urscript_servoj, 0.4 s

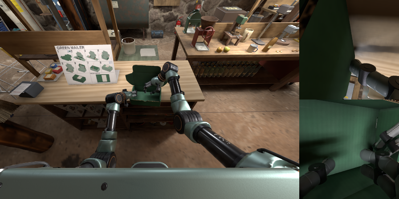R joints 44 -13 59 24 -98 -78, 619 9 926, -1 55 -83, -2 83 55, 33, tips 0 -28 146, 12 22 147, -12 22 147. L joints 10 -6 95 16 -57 -102, 644 131 886, 74 -31 -60, 23 95 -21, 3, tips 0 8 141, 12 -12 145, -12 -14 144. Torso joints 731. Base. Head 0 53. Camera 128 0 1484, 60 0 -80, 0 -100 0
servoj([0.7657, -0.2337, 1.0383, 0.4127, -1.7131, -1.3559]) # right
rq_move(189) # right
set_thumb([0.000, -0.028, 0.146]) # right
set_index([0.012, 0.022, 0.147]) # right
set_middle([-0.012, 0.022, 0.147]) # right
servoj([0.1823, -0.1066, 1.6628, 0.2783, -0.9950, -1.7759]) # left
rq_move(248) # left
set_thumb([0.000, 0.008, 0.141]) # left
set_index([0.012, -0.012, 0.145]) # left
set_middle([-0.012, -0.014, 0.144]) # left
set_torso([0.731])
set_base([0.000, 0.000, 0.0000])
set_head([-0.0003, 0.9265])

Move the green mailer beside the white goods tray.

servoj([0.5185, -0.1922, 1.5393, 0.4753, -1.9426, -1.2152]) # right
rq_move(194) # right
set_thumb([0.000, -0.025, 0.146]) # right
servoj([0.1755, -0.1016, 1.6593, 0.2920, -0.9798, -1.7824]) # left
rq_move(255) # left
set_thumb([0.000, -0.014, 0.127]) # left
set_index([0.012, 0.010, 0.134]) # left
set_middle([-0.012, 0.003, 0.136]) # left
set_base([0.000, 0.000, 0.0002])
